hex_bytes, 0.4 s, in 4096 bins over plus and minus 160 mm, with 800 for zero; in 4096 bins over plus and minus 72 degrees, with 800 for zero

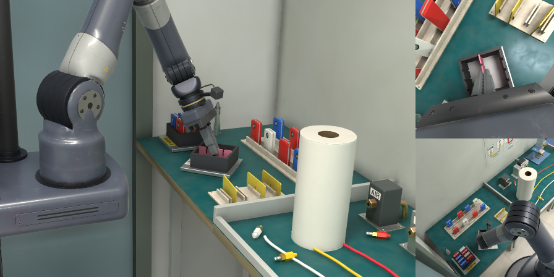R 38 628 1650, 43 89 -15, -33 0 -94, 2. Base. Camera 677, 1 34 94, 100 -3 0

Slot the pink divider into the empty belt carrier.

7F57FB82B800800800FFF800800800
